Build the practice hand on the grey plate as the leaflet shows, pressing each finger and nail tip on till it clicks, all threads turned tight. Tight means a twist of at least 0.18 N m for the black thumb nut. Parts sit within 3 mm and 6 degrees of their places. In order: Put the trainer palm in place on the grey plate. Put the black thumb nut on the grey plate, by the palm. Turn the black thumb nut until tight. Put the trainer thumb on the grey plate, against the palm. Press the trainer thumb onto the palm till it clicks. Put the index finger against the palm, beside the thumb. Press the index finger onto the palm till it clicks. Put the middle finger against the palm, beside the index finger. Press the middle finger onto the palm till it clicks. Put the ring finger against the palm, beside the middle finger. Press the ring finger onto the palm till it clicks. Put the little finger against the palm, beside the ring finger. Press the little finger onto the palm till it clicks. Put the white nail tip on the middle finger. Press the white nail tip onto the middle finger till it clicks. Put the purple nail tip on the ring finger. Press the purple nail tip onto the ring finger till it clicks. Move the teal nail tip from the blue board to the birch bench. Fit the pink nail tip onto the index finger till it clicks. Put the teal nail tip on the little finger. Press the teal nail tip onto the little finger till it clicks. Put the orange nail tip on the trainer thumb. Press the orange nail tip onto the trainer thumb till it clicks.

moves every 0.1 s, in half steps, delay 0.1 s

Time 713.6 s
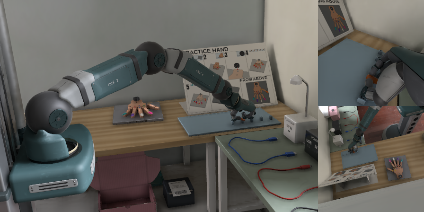C519 R573645612496589546599496516004t518533606i518559608m506543570e487559531

R500494500
hold
R500494500
R500494498
R500492498
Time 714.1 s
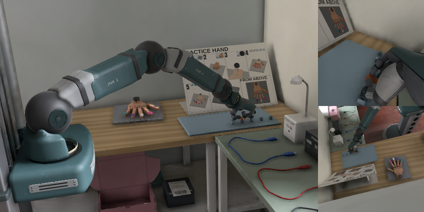C519 R573644612496589546599496516004t518533606i518559608m506543570e487558531

R500492500
R500494500
R500496500
hold
hold
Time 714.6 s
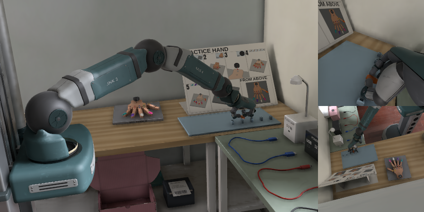C519 R573642612496589546599496516004t518533606i518559608m506543570e487557531

R492488501
R484474501
R470460503500498500500
R456456504500496500500
R436456506498492500500
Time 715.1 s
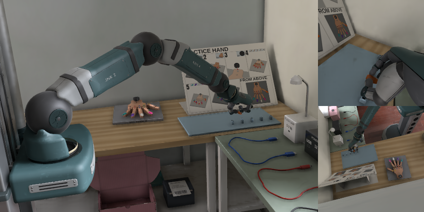C519 R567636613495589546598496518004t518533606i518559608m506543570e484549530

R418458509498488500500
R399468511496484498500
R385476514496482498500
R377482515496480498500
R375484517496480498500
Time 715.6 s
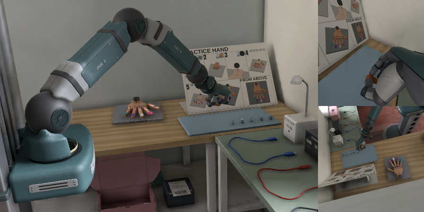C519 R542628615491590543595494531004t518533606i518559608m506543570e472531529

R373486517496478496500
R373486517496478498500
R373488519498478498500
R374492523498478500500
R374496531498478500500
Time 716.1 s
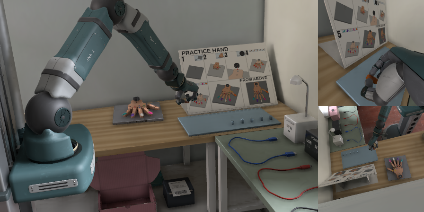C519 R511625618486591539587493548004t518533606i518559608m506543570e458520528

R377500535500478502500
R377506539500478502500
R377508541500478502500
R379510543500480502500
R379510543500480502500
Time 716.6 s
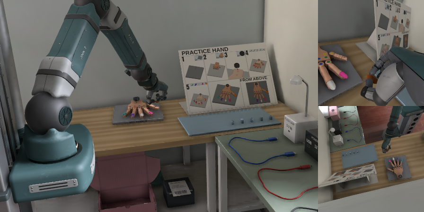C519 R480626627479591535577493563004t518533606i518559608m506543570e447518532

R379510543500480502500
R379508543500480502500
R379508543500480502500
R379510543500480502500
R385510540500480502500
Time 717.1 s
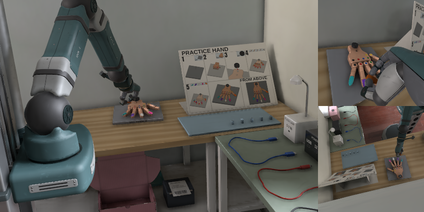C519 R451629638471591531564495576004t518533606i518559608m506543570e437520538

R395508535502482502500
R410506530502486502500
R424506525500488502500
R440504521500490500500
R453502516500492500500
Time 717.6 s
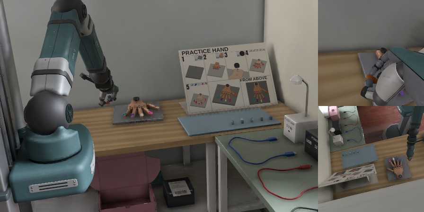C519 R429630645467590527554495584004t518533606i518559608m506543570e429524542

R475500508
R488500503
hold
hold
B501500500
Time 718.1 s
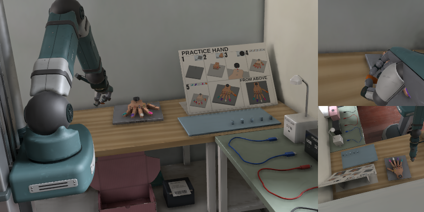C519 R426631646466590526553495585004t518533606i518559608m506543570e427525543

B507500500
B518500500
B531500500
R504500500 B543500499
B554500499
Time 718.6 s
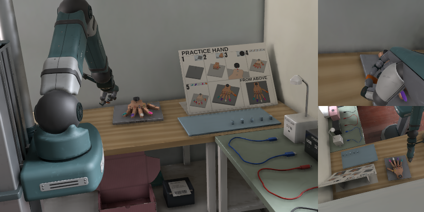C519 R437631648466590526553495585004t518533606i518559608m506543570e438524545

B561500499
B566500500
B568500500
B567500500
B562500500
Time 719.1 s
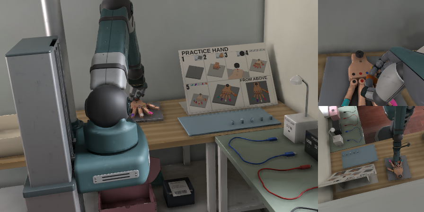C519 R469631654466590526553495585004t518533606i518559608m506543570e471524551

B556500500
B547500500
B535500500
B522500500
hold
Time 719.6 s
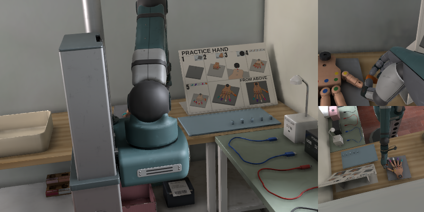C519 R491631658466590526553495585004t518533606i518559608m506543570e492524555

hold
hold
hold
hold
hold
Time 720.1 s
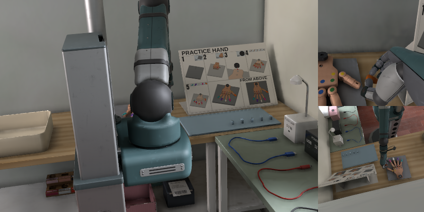C519 R491631658466590526553495585004t518533606i518559608m506543570e492524555

R500502500
R504510502502500500500
R506520503504502500500
R504530504
R499536506
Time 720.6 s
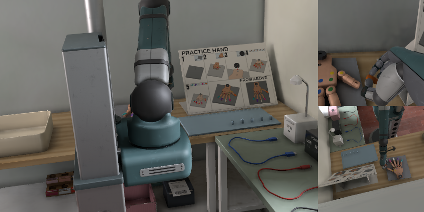C519 R492634659466590528553494584004t518533606i518559608m506543570e493527557

R495534506500500500500
R495528506
R495520506
R494514505500500502500
R496506502
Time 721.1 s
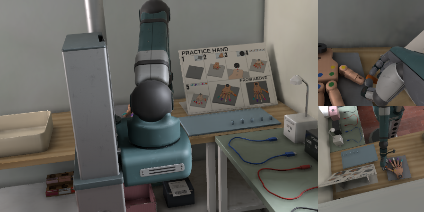C519 R490641660465590528553494585004t518533606i518559608m506543570e492532561

hold
hold
hold
R492502503502502504500
R487504507505504506500
R483506508503502506500
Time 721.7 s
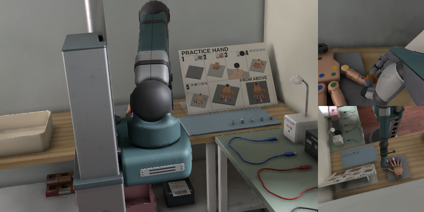C519 R489642661464588530554494584004t518533606i518559608m506543570e492533561

R483504508
R486504505
R492502505
R498502502
hold
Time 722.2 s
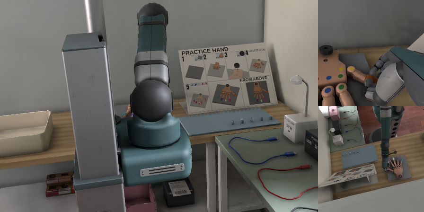C519 R486643663462588530554495584004t518533606i518559608m506543570e491534562

hold
hold
R500500502
hold
R502502502
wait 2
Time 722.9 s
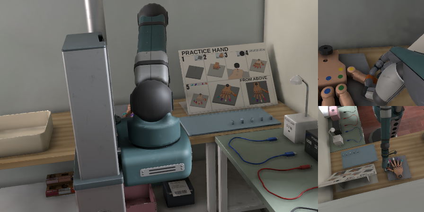C519 R486643663462588530554495584004t518533606i518559608m506543570e491534563

Rt500501500m500500499
hold
hold
R500498500
hold
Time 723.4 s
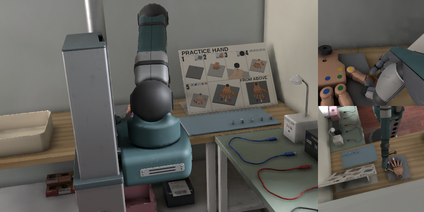C519 R486643663462588530554495584003t518533606i518559608m506543569e491534562

R500496498
R502494498
hold
hold
hold
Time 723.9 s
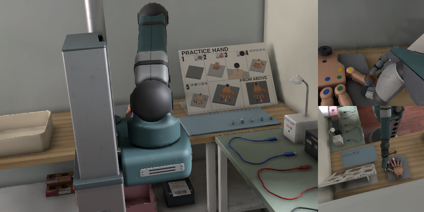C519 R487642663463588530554495584003t518533606i518559608m506543569e491534562

R500492498
R504484496
R509478491
R515476487500502498500
R519476482
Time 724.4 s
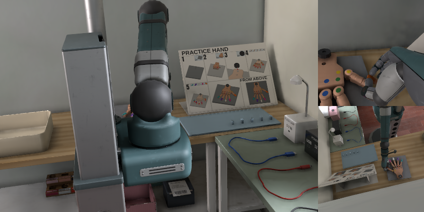C519 R488638661463588530555494583003t518533606i518559608m506543569e492531560

R519476484500500498500
R511486489500500498500
hold
hold
hold
R504500500 B499500500
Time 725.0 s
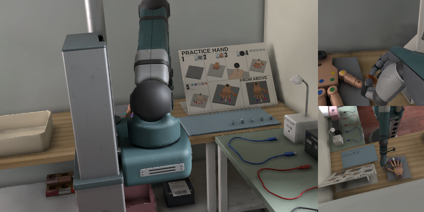C519 R491635659464588530555494583003t518533606i518559608m506543569e492528558

R508500501 B497500500
R510500501 B494500500
R510500501500502500500 B493500500
hold
R504500502500500500500
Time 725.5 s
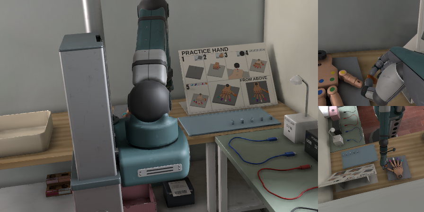C519 R490635659465588531556494583003t518533606i518559608m506543569e491528557

hold
hold
hold
hold
hold
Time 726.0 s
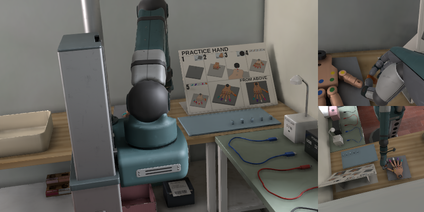C519 R491635659465589530556494583003t518533606i518559608m506543569e491528557

B496500500
B486500500
B472500500
B459500500
B448500500
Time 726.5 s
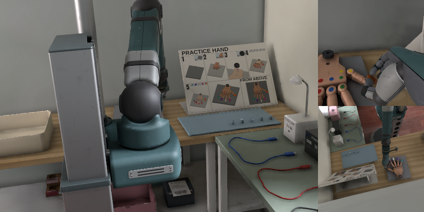C519 R481635658465589530556494583003t518533606i518559608m506543569e481528556

B440500500
B435500500
B434500500
B436500500
B442500501
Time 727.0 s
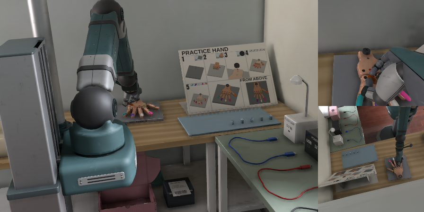C519 R449635652465589531556494583003t518533606i518559608m506543569e450528550

B451500501
B463500500
B476500500
hold
hold
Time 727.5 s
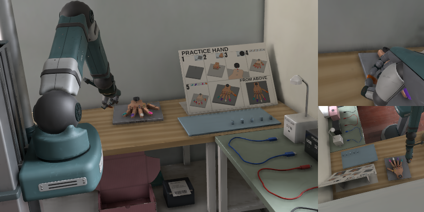C519 R432635649465589530556493583003t518533606i518559608m506543569e433528547

hold
hold
hold
hold
R502500500
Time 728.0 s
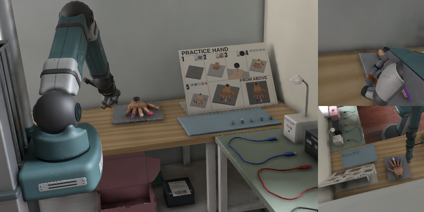C519 R433635649465589530556494583003t518533606i518559608m506543569e434528547

R512498501500500498500
R528496504500502496500
R545496508500504496500
R557494509497504494500
R571494512497504492500
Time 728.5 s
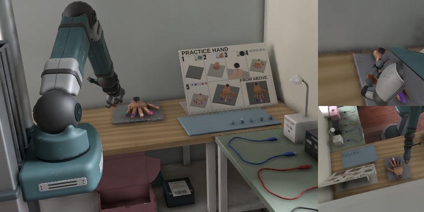C519 R441635650468590530557493582003t518533606i518559608m506543569e437529547

R588492514497506492500
R598494516497508492500
R602496515497508490500
R606498515497506490500
R606498517497506490500
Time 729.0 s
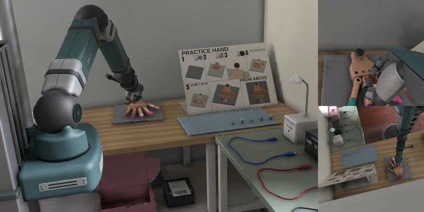C519 R465633654477593529561490579003t518533606i518559608m506543569e446533548

R602500515495506492500
R596502514495506492500
R583502511497504494500
R571502510499504494500
R555502507500504496500
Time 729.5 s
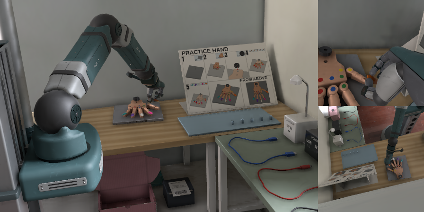C519 R487634658483595527564489576003t518533606i518559608m506543569e455540550

R541502505
R522502502498502498500
R510498499500500498500
R502498500
hold
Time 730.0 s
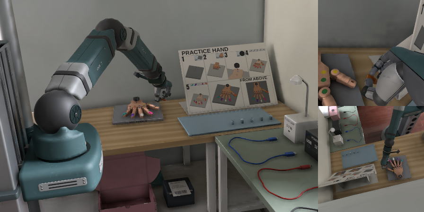C519 R493634659485595527564489576003t518533606i518559608m506543569e457542551

R500502500
R496510500
R492520503500500502500
R491526507
R493526507
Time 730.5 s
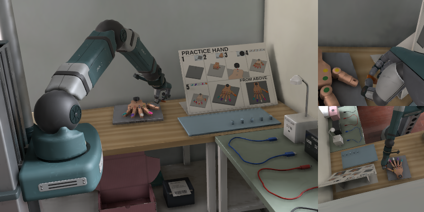C519 R491638659484595527564489576003t518533606i518559608m506543569e457545552

R495520506
R494514505
R496508502
hold
hold
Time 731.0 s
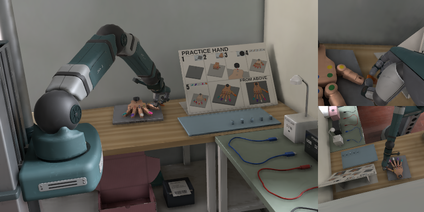C519 R490641660484595527564489576003t518533606i518559608m506543569e457547553

R500500500500500500500
R498500500
R492500503
R486502505500500502500
R483504508
R485506507502500502500
R487504507
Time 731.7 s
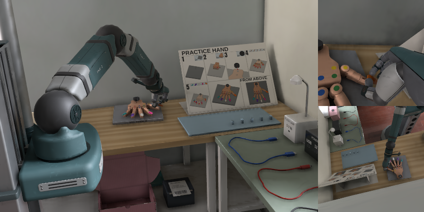C519 R488642662483595527564490576003t518533606i518559608m506543569e456548554

R488504505
hold
R498500500500500500500
hold
hold
R502502502
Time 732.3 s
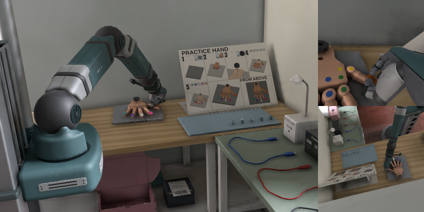C519 R486642663482594528564490576003t518533606i518559608m506543569e455549554

R502504502
R502504502
R502502502
hold
hold
